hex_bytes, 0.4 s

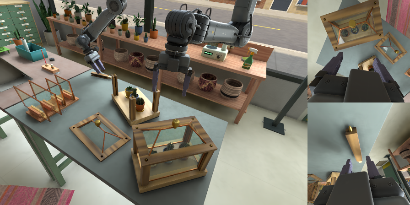R -331 551 1040, 51 85 -15, 27 0 96, 44. L 79 310 478, -3 99 -16, -99 0 17, 94. Base. Camera 607, 5 61 79, 100 -8 0

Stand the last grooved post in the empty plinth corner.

8957F48F480F7FF81A880800800800800800800000800800800
